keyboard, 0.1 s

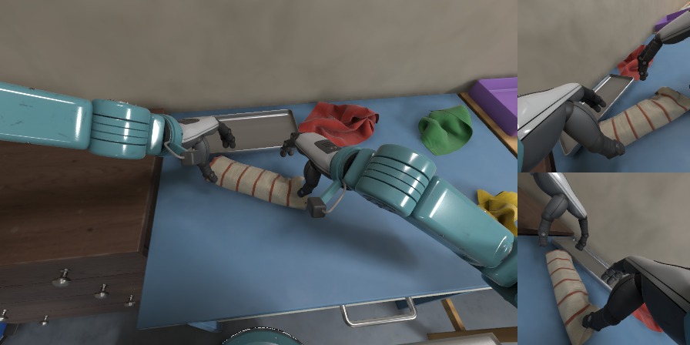R 73 401 291, -24 95 18, -29 -25 93, 76, tips 15 1 124, 22 92 126, 4 92 125. L -79 398 319, 29 96 -2, -29 7 -95, 76, tips 15 -1 124, 21 -92 126, 4 -92 126. Base. Head -6 54. Camera 1262, 0 81 58, 100 0 0

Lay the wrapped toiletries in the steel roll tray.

R> a3 f1 s1 k1 e3 j1 L> d2 f1 s1 k1
